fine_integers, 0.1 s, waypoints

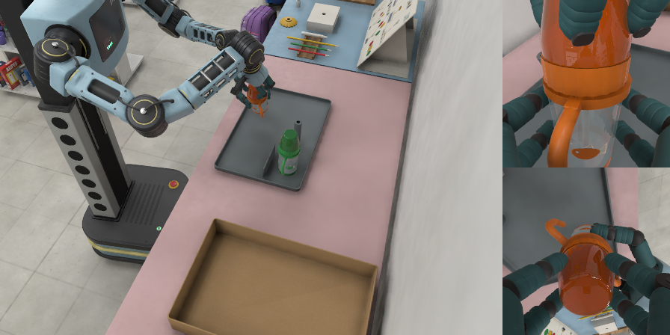R 553 -32 192, 4 40 -91, -89 43 15, 31, tips 19 -24 130, 19 23 131, -19 25 130, -19 -24 131. L 554 4 117, 54 -70 -46, -84 -49 -25, 51, tips 18 33 131, 19 -34 131, -19 -33 131, -19 32 131. Base. Camera 707 -1052 1060, -11 63 -77, 99 15 -1
55328,-3243,19180,-14801,24386,4808,3081,1928,-2357,13044,1857,2344,13051,-1857,2514,13035,-1857,-2448,13053,55413,352,11672,20167,-13713,14137,5075,1839,3256,13060,1857,-3439,13091,-1857,-3344,13085,-1857,3248,13088,0,0,0

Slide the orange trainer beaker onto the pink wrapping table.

55192,-3669,19980,-14863,24333,4969,1632,1829,-1149,12719,1957,344,12251,-1757,384,12319,-1757,-342,12279,55342,42,12172,20054,-13636,14196,3577,1858,339,12245,1857,1237,10904,-1857,1230,10902,-1857,-1159,10991,-24,-12,2
